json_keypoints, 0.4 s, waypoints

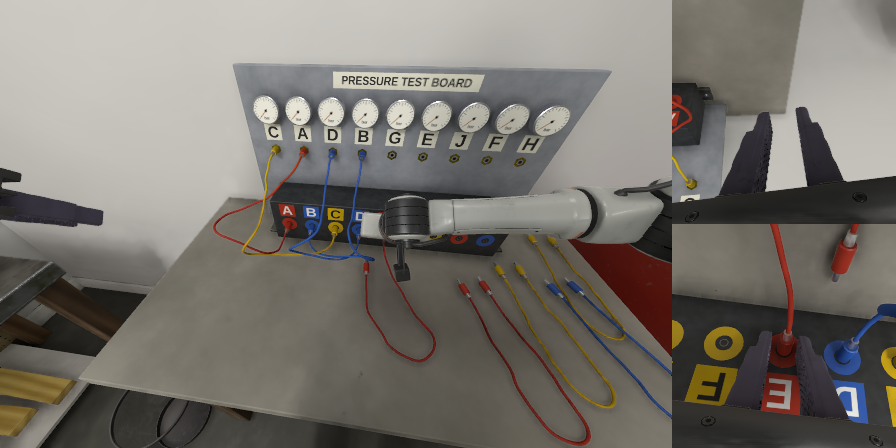R 563 -163 70, 63 -13 -77, 21 98 1, 26. L 442 369 264, 64 -1 -77, 0 100 0, 26. Base. Head -4 42. Camera 154 -6 486, 74 -5 -67, -7 -100 0
{"right": {"points": [486.9, -146.7, 161.9, 557.6, -185.1, 69.9, 567.5, -139.9, 70.3]}, "left": {"points": [365.6, 369.9, 355.8, 442.6, 392.4, 263.6, 442.4, 346.2, 263.8]}, "base": [0.0, 0.0, 0.000], "head": [-0.069, 0.733]}

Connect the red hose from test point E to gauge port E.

{"right": {"points": [452.4, -137.7, 188.6, 523.1, -176.1, 96.6, 533.0, -130.9, 97.0]}, "left": {"points": [365.4, 369.9, 355.9, 442.4, 392.4, 263.7, 442.2, 346.2, 263.9]}, "head": [-0.071, 0.733]}
